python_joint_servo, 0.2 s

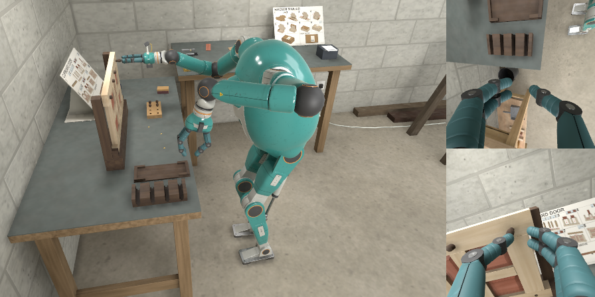R joints 29 49 2 113 10 -39 143, 634 -373 1075, 100 0 -1, 0 -97 -24, 21, tips 0 -20 145, 12 18 146, -12 19 147. L joints 115 114 -94 127 96 -73 36, 395 397 1021, 28 0 -96, -96 3 -28, 27, tips 0 23 146, 12 -22 147, -12 -22 147. Torso joints 454. Base. Camera 481 1363 1703, -16 -80 -57, -98 19 1
right.servo_j([0.508, 0.859, 0.039, 1.978, 0.176, -0.676, 2.495])
right.gripper.move(0.021)
right.move_thumb(0.000, -0.020, 0.145)
right.move_index(0.012, 0.018, 0.146)
right.move_middle(-0.012, 0.019, 0.147)
left.servo_j([2.006, 1.987, -1.645, 2.220, 1.683, -1.274, 0.623])
left.gripper.move(0.027)
left.move_thumb(0.000, 0.023, 0.146)
left.move_index(0.012, -0.022, 0.147)
left.move_middle(-0.012, -0.022, 0.147)
torso.move(0.454)
base.move(0.000, 0.000, 0.000)

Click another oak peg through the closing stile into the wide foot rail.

right.servo_j([0.530, 0.856, 0.026, 1.944, 0.178, -0.663, 2.489])
right.move_thumb(0.000, -0.019, 0.145)
left.servo_j([2.004, 1.984, -1.647, 2.218, 1.682, -1.272, 0.623])
left.gripper.move(0.028)
